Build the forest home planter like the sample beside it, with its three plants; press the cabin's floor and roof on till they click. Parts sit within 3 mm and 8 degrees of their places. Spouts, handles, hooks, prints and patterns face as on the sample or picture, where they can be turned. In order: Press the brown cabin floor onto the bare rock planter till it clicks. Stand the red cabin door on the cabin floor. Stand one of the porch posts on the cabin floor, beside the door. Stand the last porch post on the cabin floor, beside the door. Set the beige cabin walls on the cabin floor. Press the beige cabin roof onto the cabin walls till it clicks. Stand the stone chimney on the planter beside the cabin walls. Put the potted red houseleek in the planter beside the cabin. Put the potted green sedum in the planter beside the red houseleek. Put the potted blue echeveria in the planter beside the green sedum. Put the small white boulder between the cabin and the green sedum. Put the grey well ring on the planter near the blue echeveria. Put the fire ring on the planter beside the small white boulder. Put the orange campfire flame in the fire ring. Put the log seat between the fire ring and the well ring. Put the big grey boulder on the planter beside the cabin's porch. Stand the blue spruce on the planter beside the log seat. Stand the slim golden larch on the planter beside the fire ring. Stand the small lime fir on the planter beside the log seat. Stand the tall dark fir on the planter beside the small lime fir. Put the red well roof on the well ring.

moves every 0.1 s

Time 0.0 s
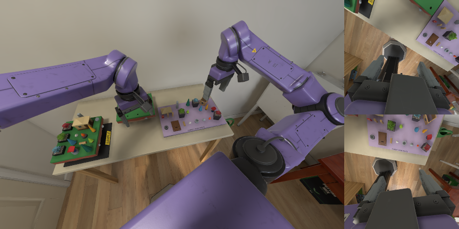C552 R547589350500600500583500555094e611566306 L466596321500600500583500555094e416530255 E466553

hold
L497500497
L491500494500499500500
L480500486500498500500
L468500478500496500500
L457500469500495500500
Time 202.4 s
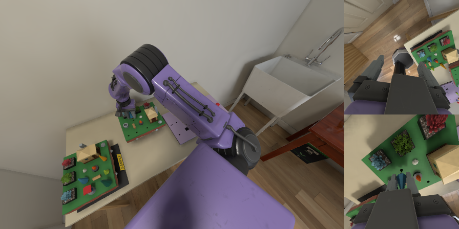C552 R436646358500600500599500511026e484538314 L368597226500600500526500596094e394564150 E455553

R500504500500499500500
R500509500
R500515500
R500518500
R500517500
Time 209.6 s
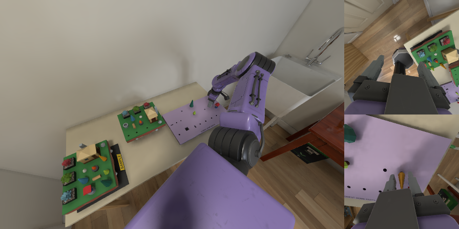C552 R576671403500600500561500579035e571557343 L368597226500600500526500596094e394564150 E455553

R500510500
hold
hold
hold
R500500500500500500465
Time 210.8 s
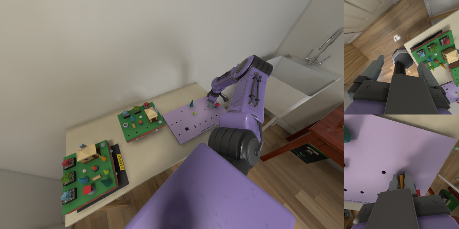C552 R576673403500600500561500579019e572559344 L368597226500600500526500596094e394564150 E455553

R498485499
R496484498e501487496
R486481493e497480496
R475478487e490472496
R462473480
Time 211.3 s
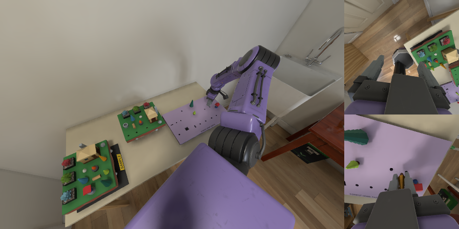C552 R570665401500600501561499579019e570551342 L368596226500600500526500596094e394564150 E455553

R453470475
R447469472
R446469471
R445471470
R444472471
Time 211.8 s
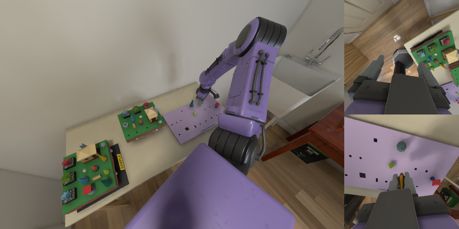C552 R548651389501600501561499579019e558532338 L368596226500600500526500596094e394564150 E455553

R443473470499500501500
R443473471
R442474470499501501500
R442475470
R441477469
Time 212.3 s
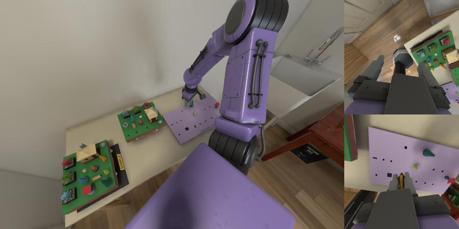C552 R523640376500600501562499578019e543519330 L368596226500600500526500596094e394564150 E455553

R441478470
R441479470
R440481470
R440483469
R439486468
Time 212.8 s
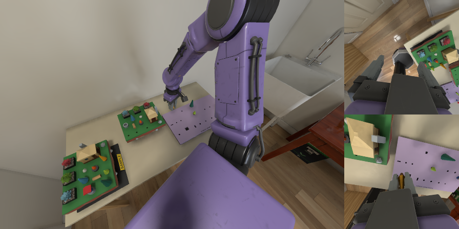C552 R498632363500600501562499578019e529512320 L368596226500600500526500596094e394564150 E455553

R439489468499500500500
R438493468
R438500468
R439508469
R445521472
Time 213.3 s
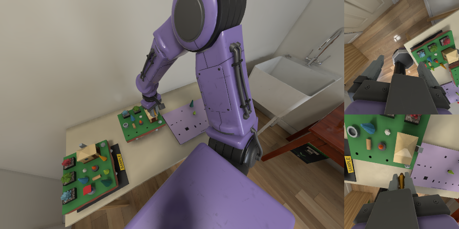C552 R472631350501600500563499578019e513512312 L368596226500600500526500596094e394564150 E455553

R453531477
R468536484
R481535490
R491527496
R497518499
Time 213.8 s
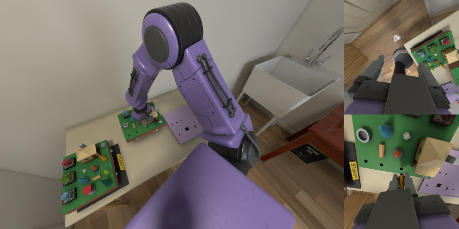C552 R461645344501600500562500578019e500521313 L368596226500600500526500596094e395564150 E455553

R499509500
hold
hold
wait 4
R500504500
R500509500
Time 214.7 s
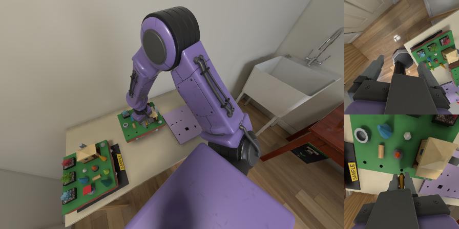C552 R461646344500600500562500578019e499523315 L368596226500600500526500596094e394564150 E455553

R500515500
R500518501
R500517501
R500515500
R500511500
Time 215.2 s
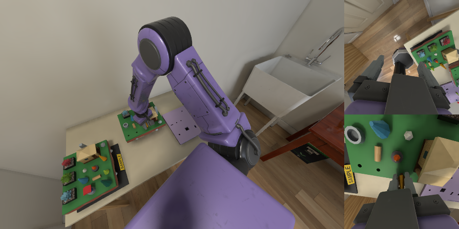C552 R461653344500600500563500578019e496527317 L368596226500600500526500596094e394564150 E455553

R500510500
R500507500
hold
R500504500500501500500
hold
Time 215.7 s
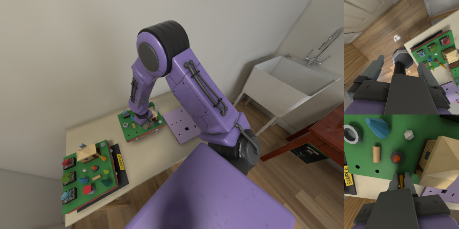C552 R460655345500600500563500578019e495528318 L368596226500600500526500596094e394564150 E455553

hold
R500502500500500500500
R500500500500500500512
hold
R500499500
hold
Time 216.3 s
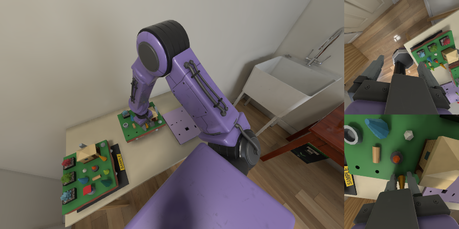C552 R461655344500600500563500578031e495528317 L368596226500600500526500596094e394564150 E455553

hold
hold
hold
hold
R500494500
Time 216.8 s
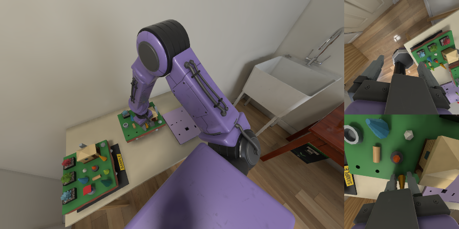C552 R461655344500600500563500578031e495528317 L368596226500600500526500596094e394564150 E455553

R500486500
R500471500
R501461500
R502458501
R506463503
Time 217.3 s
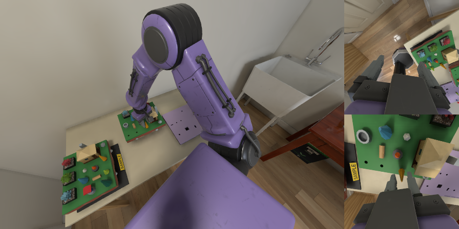C552 R461643344500600500563500578031e500520313 L368596226500600500526500596094e394564150 E455553

R519476509
R533487516
R546500523
R553507527
R557513529
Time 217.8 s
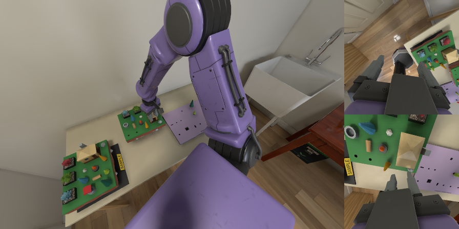C552 R475637351500600500563500578031e511515316 L368596226500600500526500596094e394564150 E455553

R558515529
R557517528
R556519528
R556520528
R556521528501500500503
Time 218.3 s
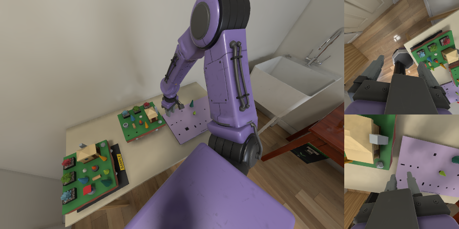C552 R497644362499600500563500578031e524518327 L368596226500600500526500596094e394564150 E455553

R556521528
R555521527
R555521528500500499500
R554521528
R553521527
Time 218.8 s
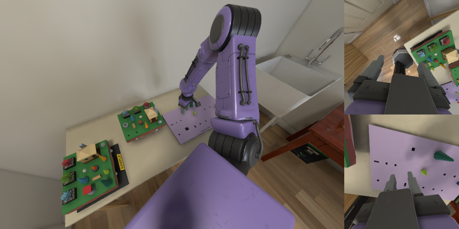C552 R524654375500600500563501578034e539526337 L368596226500600500526500596094e394564150 E455553

R549520525501500500503
R542517520
R532513516
R522509510
R513505507
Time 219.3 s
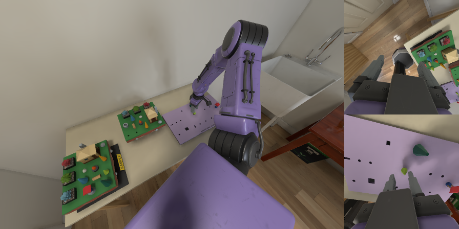C552 R541661384499600500563500578037e550534341 L368596226500600500526500596094e394564150 E455553

hold
R502501502
R501500500
hold
hold
